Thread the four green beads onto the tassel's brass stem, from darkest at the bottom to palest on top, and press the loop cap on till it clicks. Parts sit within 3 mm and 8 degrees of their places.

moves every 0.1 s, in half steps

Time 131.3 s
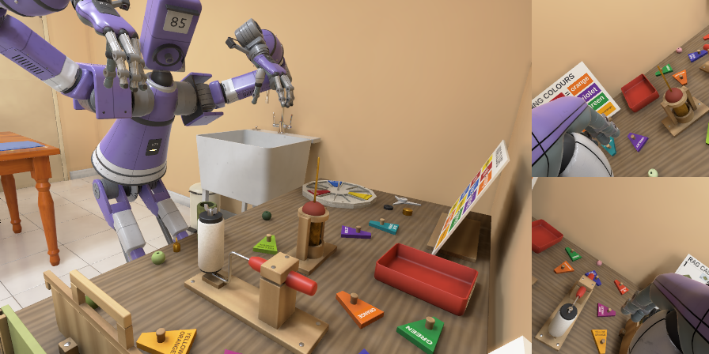C516 R437500395500600500577500436096t515488623i521606624m504606625r487607622e346467427 L505508484500600500423500564096t515512623i521394624m504394625r487393622e514485566

hold
Lm500502500
Li498500500m500519499r500511501
Li496500500m500544485r500542494
Li495500500m501555462r502563467
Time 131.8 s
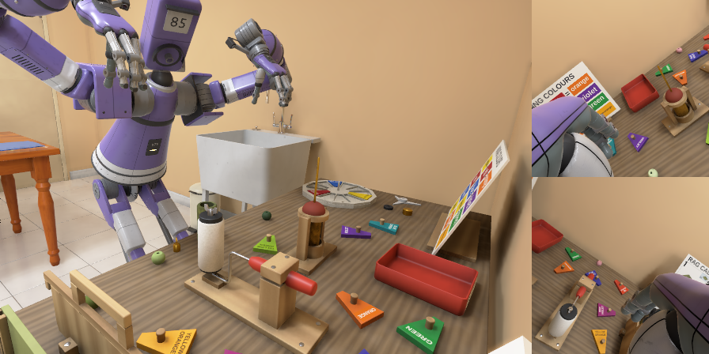C516 R437500395500600500577500436096t515488623i521606624m504606625r487607622e346467427 L505508484500600500423500564085t515512623i518395624m504428617r487423620e514485566

Lm502541456r503550448
Li498500500m502517469r503523456
Lm501504488r501504479
Lm500501494r500500492
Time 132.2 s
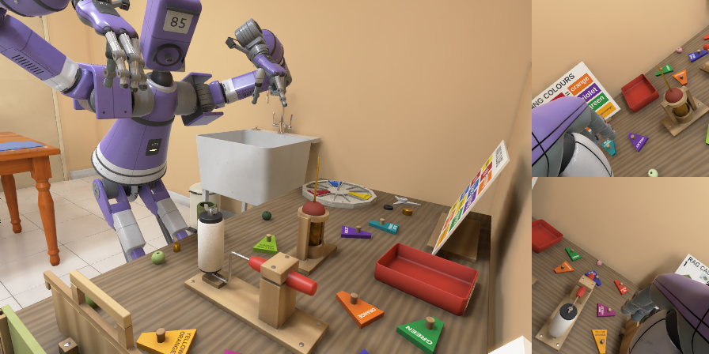C516 R437500395500600500577500436096t515488623i521606624m504606625r487607622e346467427 L505508484500600500423500564071t515512623i515395624m506456578r490461570e514485566

Lm500500496
B500498496
B502492486
B503483472
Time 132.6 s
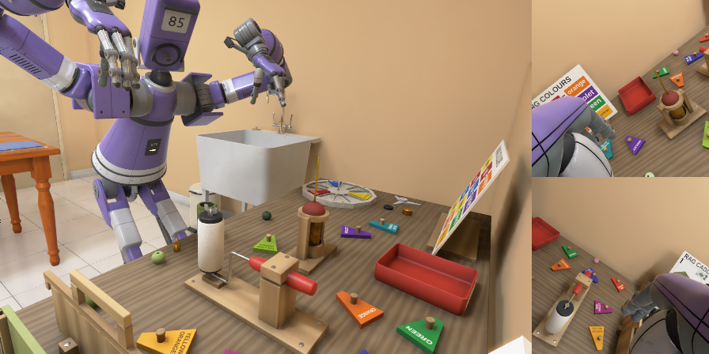C516 R433500392500600500575500434096t515488623i521606624m504606625r487607622e344467427 L503508480500600500425500566072t515512623i515394624m506456575r490460567e514485563

B504476459
B505470449
B506468444
B505468446
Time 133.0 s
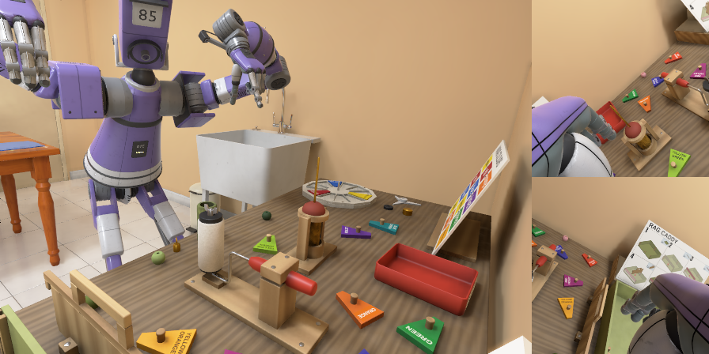C516 R405500377500600500565500424096t515488623i521606624m504606625r487607622e324467425 L487508453500600500435500576072t515512623i515394624m506456575r490460567e511485536

B505470449
B504475457
B503482468
B501491483
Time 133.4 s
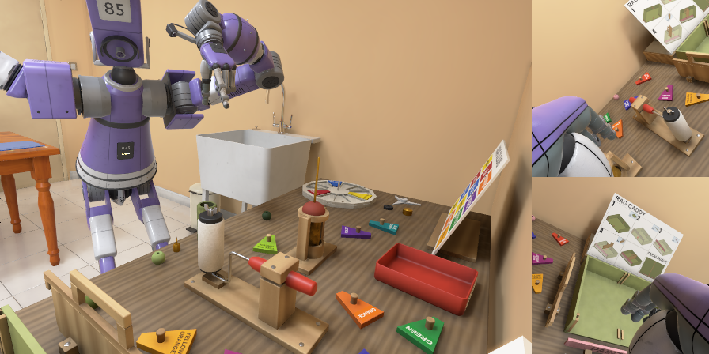C516 R381500368500600500556500417096t515488623i521606624m504606625r487607622e305467425 L472508434500600500444500583072t515512623i515394624m506456575r490460567e504485512

hold
hold
hold
hold
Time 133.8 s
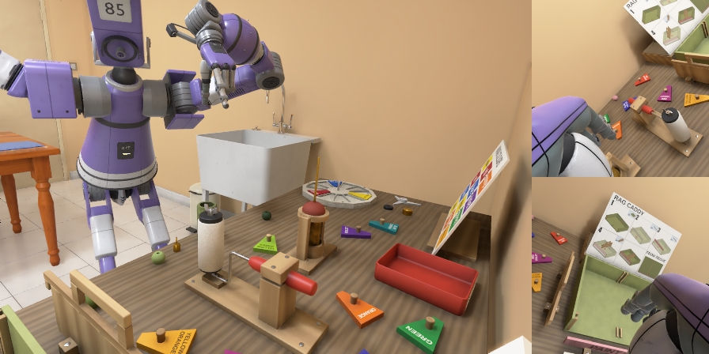C516 R381500369500600500555500417096t515488623i521606624m504606625r487607622e304467426 L472508435500600500444500583072t515512623i515394624m506456575r490460567e504485511

hold
hold
hold
L511514509499498502500t500497501i500502501
L521530519495494504500t500492502i500508502
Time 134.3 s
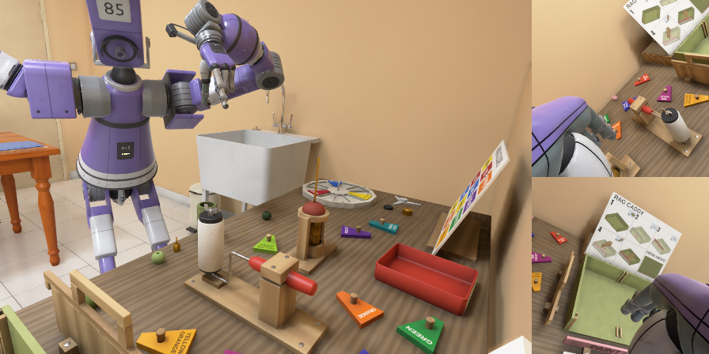C516 R381500368500600500555500417096t515488623i521606624m504606625r487607622e304467426 L473509435500600500444500583071t515512623i515395624m506456575r490460567e504486512

L539548531493490507500t500489501i500512501
L551560539491488511500t500488500i500511500
L561568538491486511500t500490500i500507499
L567572537491486511500t500489500i500508500
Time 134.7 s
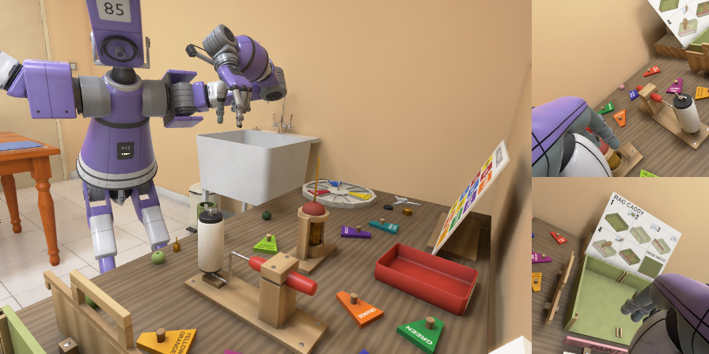C516 R381500368500600500555500417096t515488623i521606624m504606625r487607622e304467426 L483521442493600493437501578050t515498624i515410625m506456575r490460567e508496527

L568572538489486509500t500487500i500512500
L568574545488486511500t500489500i500511500
L562574551488486511500t500501500i500501500
L556574557491486511500t500492499i500508499m500500498r500500498
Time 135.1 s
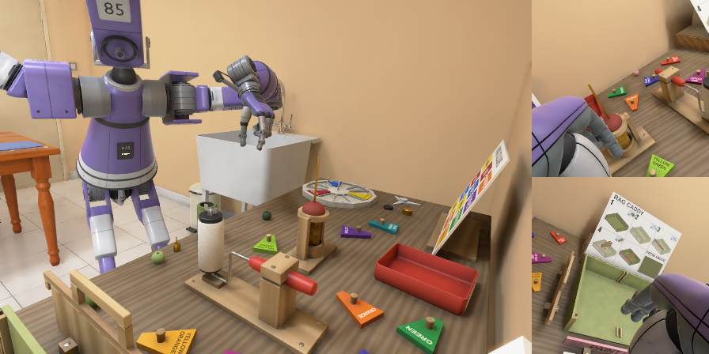C516 R381500368500600500555500417096t515488623i521606624m504606625r487607622e304467426 L496536451487598484430502571033t515486625i515420626m506456575r490460567e505507548

L551574560491486511500t500501500i500503500m500500499r500500499
L548574561489486509500t500497500i500504500
L546574562488486511500t500494499i500507499
L543578562488484511500t501482497i502518497m500500497r500499498e451510573
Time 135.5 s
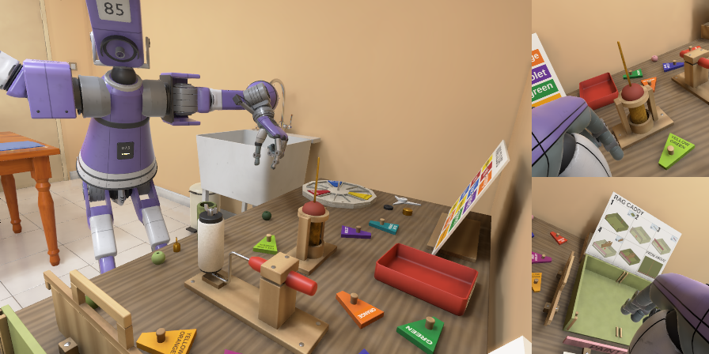C516 R381500368500600500555500417096t515488623i521606624m504606625r487607622e304467426 L506552463481595475423502564027t515483624i515426625m506456574r490460565e496511567

L542582559488484511500t500499500i500501500m500500501r500500501e455510561
L534582549488484511500i499493501r500500501e465506542
L523586530492488509500m500500502e486502517
L511586509497494505500e508504496
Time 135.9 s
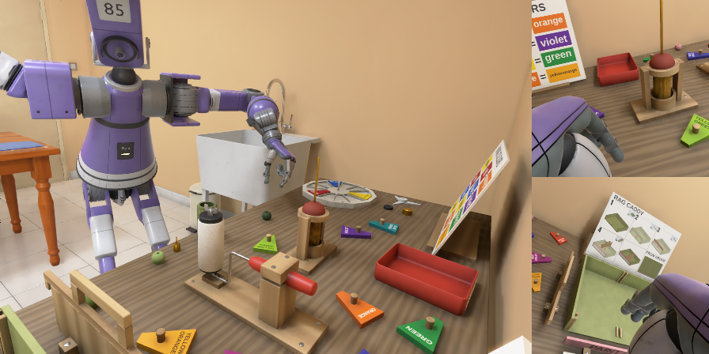C516 R381500369500600500555500417096t515488623i521606624m504606625r487607622e304467426 L513569473478591465416500555024t515481624i515426625m506456574r490460566e489512576

L501568496499498502500
L496542492
L494518494
L498506496
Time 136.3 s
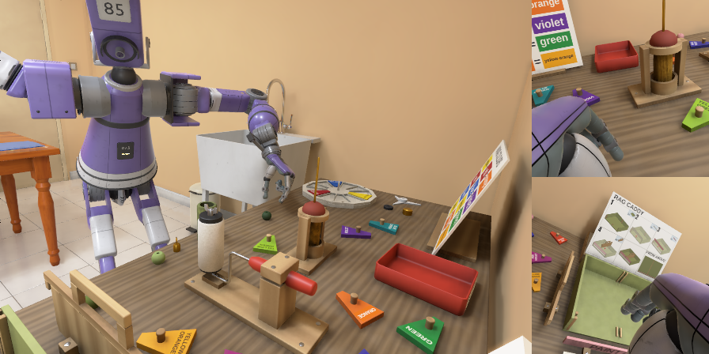C516 R381500368500600500555500417096t515488623i521606624m504606625r487607622e304467426 L513580472477591464416500554026t515482624i515425625m506456574r490460566e491513573

hold
hold
L493512493
L487526484
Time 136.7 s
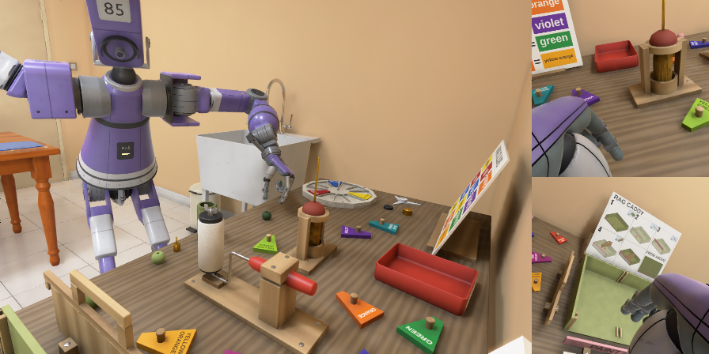C516 R381500369500600500555500417096t515488623i521606624m504606625r487607622e304467426 L512580471477591464416500554026t515482624i515425625m506456574r490460566e492513573

L483542479
L484550477
L486544481
L492530487
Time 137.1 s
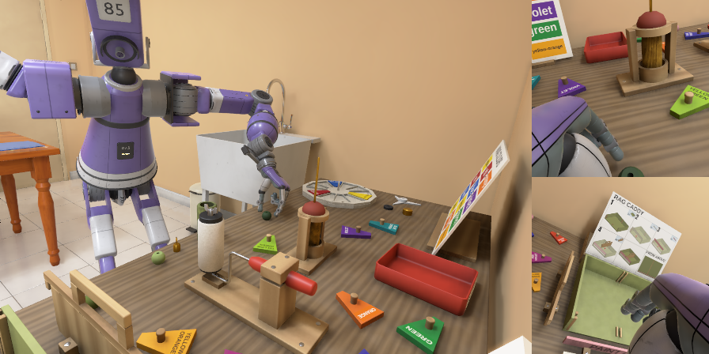C516 R381500368500600500555500417096t515488623i521606624m504606625r487607622e304467426 L509590467477591465416500554026t515482624i515425625m506456574r490460566e497515566

L496514495
L498506499
hold
hold
Lt500494500i500505500
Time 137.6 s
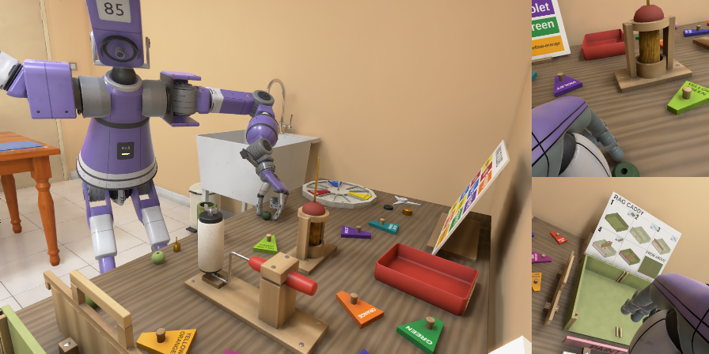C516 R381500368500600500555500417096t515488623i521606624m504606625r487607622e304467426 L508592466477591464416500554026t515482624i515425625m506456574r490460566e498515564

hold
Lt500494500i500505500
Lt500496500i500505500
Lt500496500i500505500
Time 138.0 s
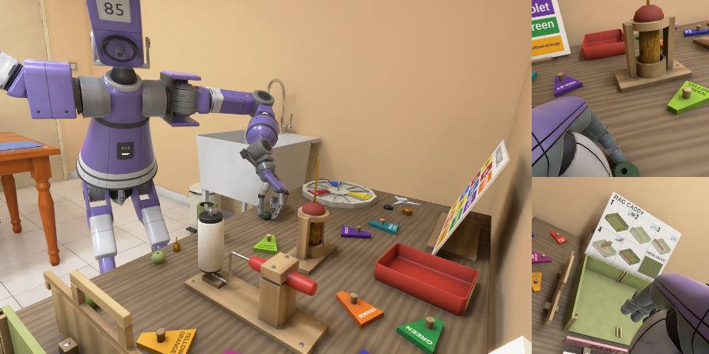C516 R381500368500600500555500417096t515488623i521606624m504606625r487607622e304467426 L508592466477591464416500554016t515475624i515431625m506457574r490460566e498515564

Lt500496500i500505500
Lt500496500i500505500
Lt500497499i500504499
Lt500496499i500504499m500500497r500500498
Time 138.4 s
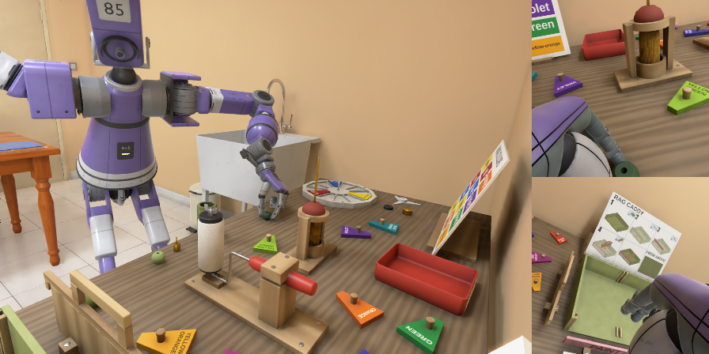C516 R381500368500600500555500417096t515488623i521606624m504606625r487607622e304467426 L508592466477591464416500554013t515474625i515434626m506457574r490460566e498515564

Lt500494499i501506499r500500497
L503492495m500500497
L511476491m500500497r500500497
L525458481
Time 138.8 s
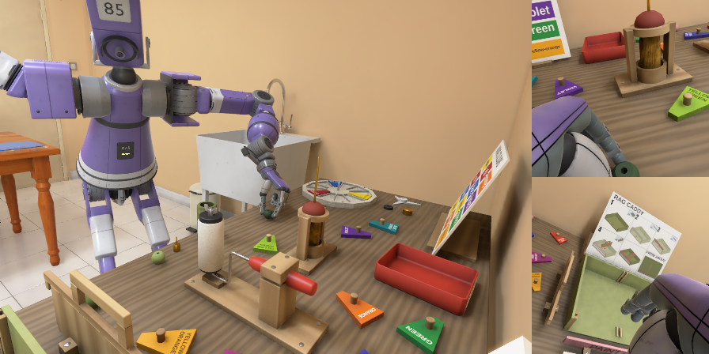C516 R381500368500600500555500417096t515488623i521606624m504606625r487607622e304467426 L510588465477591464416500554013t515473625i516434626m506456570r490460562e498515564

L542444470
L549432456500502500500
L548424446
L543418439500502500500
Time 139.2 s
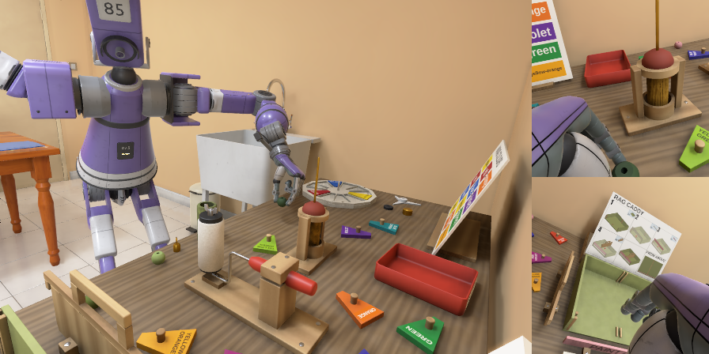C516 R381500368500600500555500417096t515488623i521606624m504606625r487607622e304467426 L520574455477591465416500555013t515473625i516434626m506456569r490460561e500514560

L538416436500502500500i500506498m500500499r500499499
L533416436
Re501500498 L534416434498502499500e523476441
L535418437
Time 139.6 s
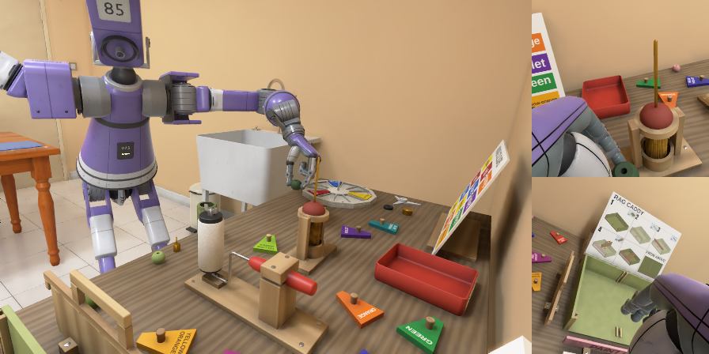C516 R381500368500600500555500417096t515488623i521606624m504606625r487607622e304467426 L527556442476590465417500556013t515473625i515434625m506456568r490459560e505511549

L536416435501502498500
L533420436
L533416436498502499500
L534420438498502499500
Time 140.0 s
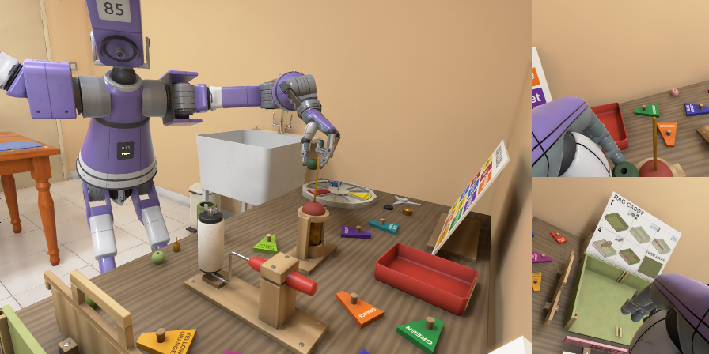C516 R381500368500600500555500417096t515488623i521606624m504606625r487607622e304467425 L535539428475591465418500558013t515473625i515434625m506456568r490459560e508505534

L532426442e500462431
L526436450e498466438
L518454466
L509476482500500500500
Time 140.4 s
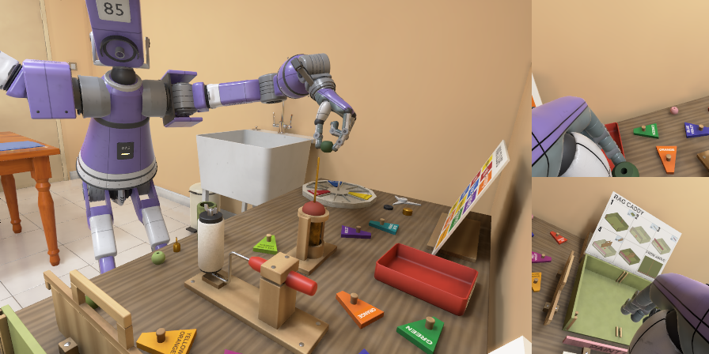C516 R381500368500600500555500417096t515488623i521606624m504606625r487607622e304467425 L539527419475591466419500558013t515473625i515434625m506456568r490459560e508499522

L506488492
hold
hold
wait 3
L502502501
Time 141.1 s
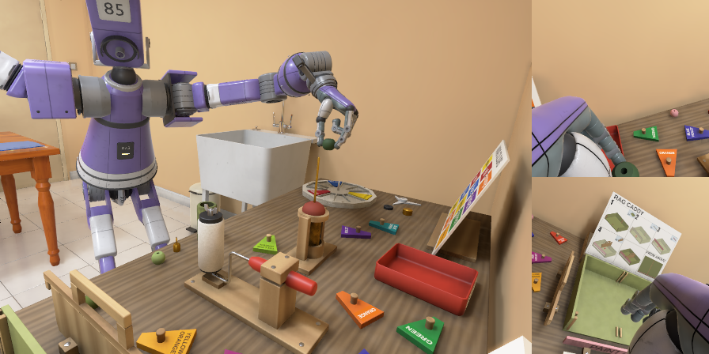C516 R381500368500600500555500417096t515488623i521606624m504606625r487607622e304467425 L540526419475591465419500558013t515473625i515434625m506456568r490459560e508498520

hold
hold
hold
L488502492
L479506484501502503500
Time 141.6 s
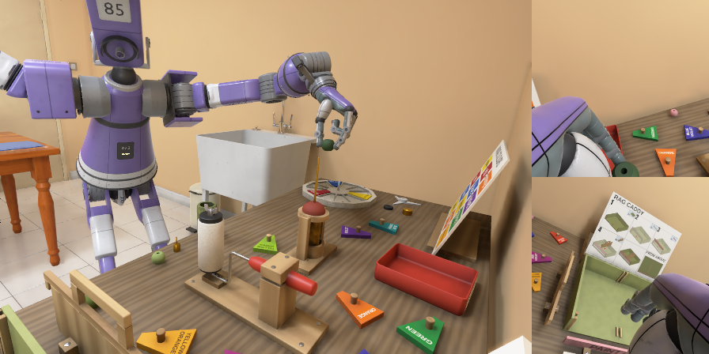C516 R381500369500600500555500417096t515488623i521606624m504606625r487607622e304467425 L539527418475591465419500558013t515473625i515434625m506456568r490459560e508498520

L472510477
L474512478
L483514486
L492518494
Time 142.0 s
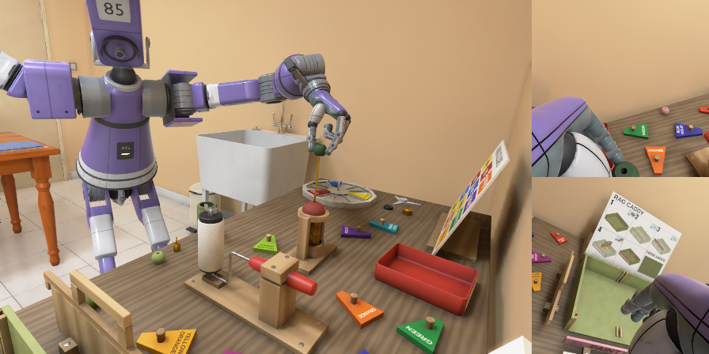C516 R381500368500600500555500417096t515488623i521606624m504606625r487607622e304467425 L534529414474590466419499559013t515473625i515434625m506456568r490459560e508499517

L498520499
L502520501
L502530501
L500540500
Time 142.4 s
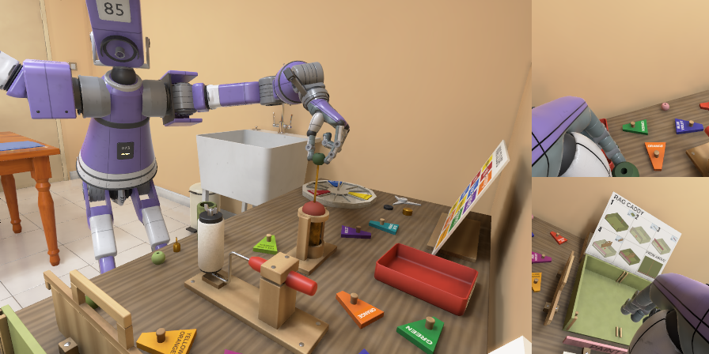C516 R381500368500600500555500417096t515488623i521606624m504606625r487607622e304467425 L534535414474590466419499559013t515473625i515434625m506456568r490459560e509501518

L500548500
L500552500e501512503
L500556500
L500554500499500502500
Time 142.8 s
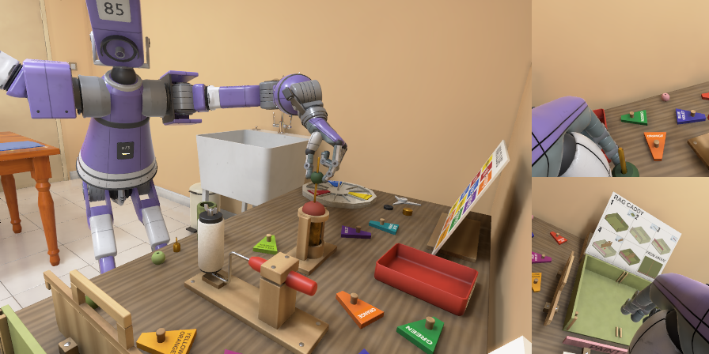C516 R381500368500600500555500417096t515488623i521606624m504606625r487607622e304467425 L534546414474590466419499559013t515473625i515434625m506456568r490459560e509504519

L500554500
L500550500
L500540500
L500528500
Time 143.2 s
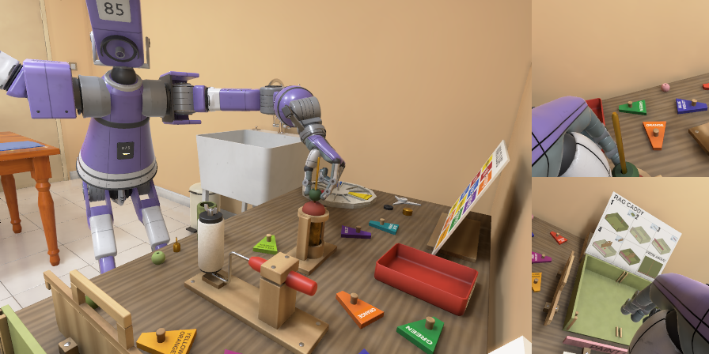C516 R381500368500600500555500417096t515488623i521606624m504606625r487607622e304467425 L534555414473590466419499559013t515473625i515434625m506456568r490459560e509508519

hold
L500504500
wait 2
Lt500497499i500503499
L502500501t499500500i500500501
Lt500501500i500499500
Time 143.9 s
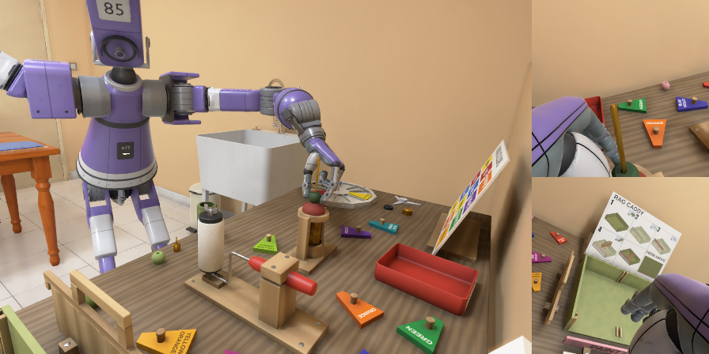C516 R381500368500600500555500417096t515488623i521606624m504606625r487607622e304467425 L534557414473590466419499559014t515474625i515433626m506456568r490459560e509509519

L502498501t500502500i500498500
L504482505t500502500i500498499
L506460509t500503500i500497500
L508436513t500507500i500492500m500500502r500500502e501472510
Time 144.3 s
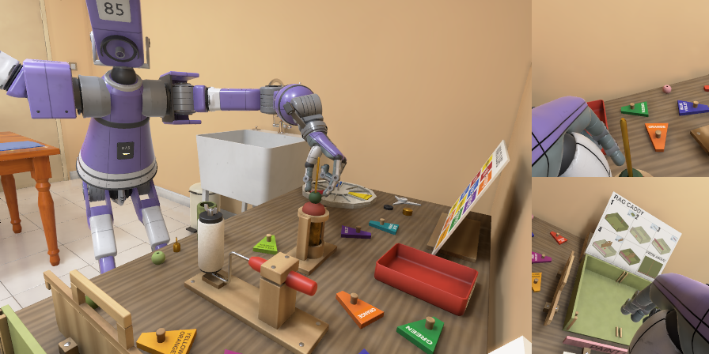C516 R381500368500600500555500417096t515488623i521606624m504606625r487607622e304467425 L535551415473590466419498559018t515477625i515431625m506456568r490459560e509508520

L511416517m500501503r500501504
L514406519t500504500m500500505r500501504
L509408516i500499500r500501503
L484414502501504498500r500500502
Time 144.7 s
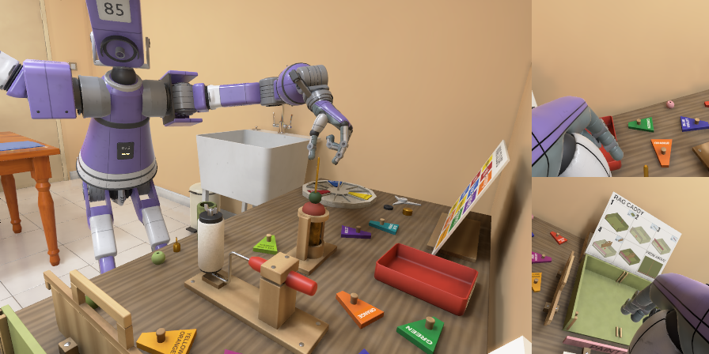C516 R381500369500600500555500417096t515488623i521606624m504606625r487607622e304467425 L537532419473590465419499559026t515482625i515424626m506457573r490460565e509501522

L455430485502508497500m500500501
L428464467504510498500e495476475
L410492455504512498500e494478469
L403510450502514497500
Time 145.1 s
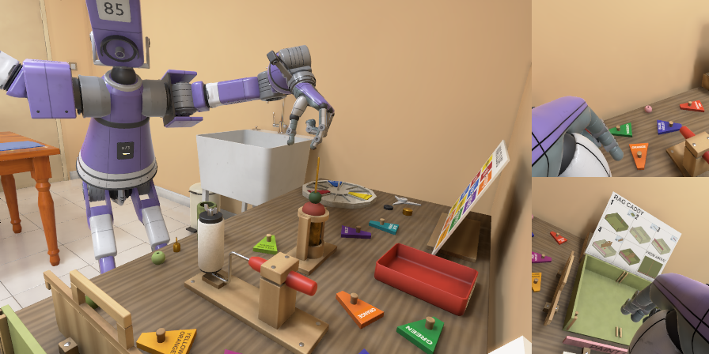C516 R381500368500600500555500417096t515488623i521606624m504606625r487607622e304467425 L521526412473591470424499565026t515482625i515425626m506457574r490460566e508496517

L405516449502514497500
L403516447502512497500
L403514447502512497500e488490449
L402514449502514497500e484486444
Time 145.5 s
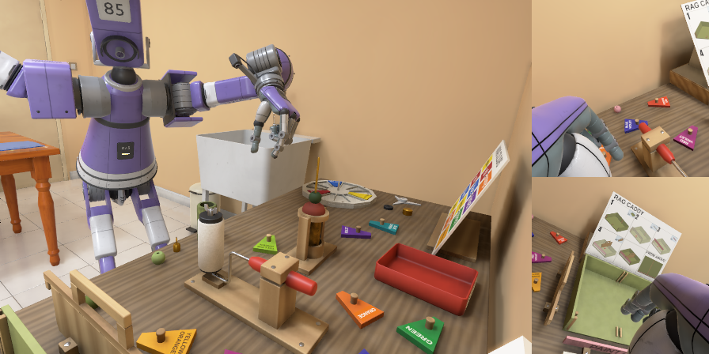C516 R381500368500600500555500417096t515488623i521606624m504606625r487607622e304467425 L501529401473593474430500572026t515482625i515425626m506457574r490460566e506495507

L405514451502514497500e481486442
L405516449502512497500
L405516449502512497500
L405520449502512497500
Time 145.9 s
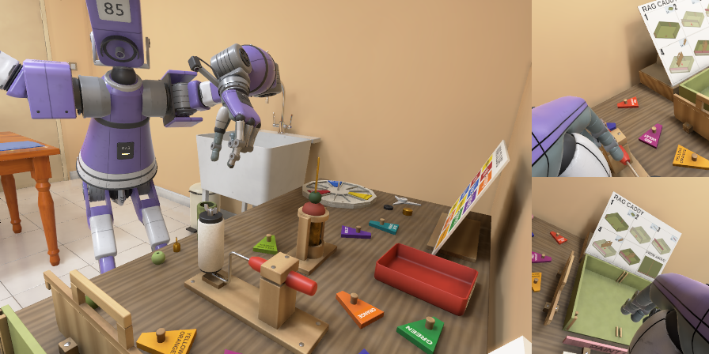C516 R381500368500600500555500417096t515488623i521606624m504606625r487607622e304467425 L481532390473594478437500578026t515482625i515425626m506457574r490460566e502493494

L405526449502514497500e466500432
L408534451502514497500e464502435
L411544453502514497500e461508436
L417552455501512498500e460516437
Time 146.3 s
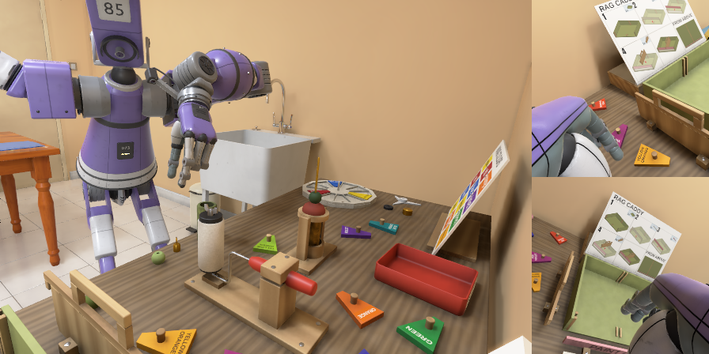C516 R381500368500600500555500417096t515488623i521606624m504606625r487607622e304467425 L462540380473595483446500584026t515482625i515425626m506457574r490460566e494493480

L421562457501510498500
L427570461
L435578464
L440586467
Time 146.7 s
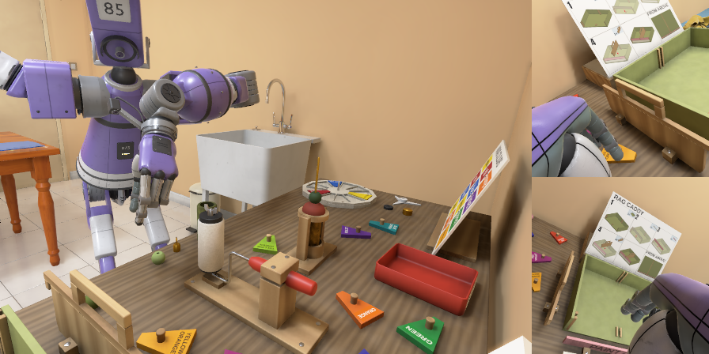C516 R381500368500600500555500417096t515488623i521606624m504606625r487607622e304467425 L447556371473595484448500586026t515482625i515425626m506457574r490460566e485500468

L448590470e460548459
L456588476e461544465
L464580478e464544471
L476564486e473538480
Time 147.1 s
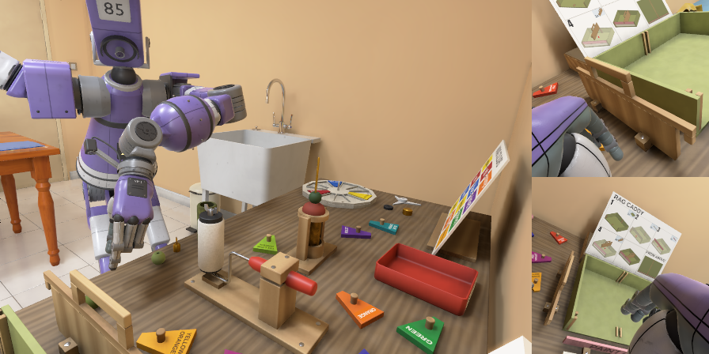C516 R381500368500600500555500417096t515488623i521606624m504606625r487607622e304467425 L438573366473595484448500586026t515482625i515425626m506457574r490460566e477510460

L487542491
L493520496
hold
L500500500
hold
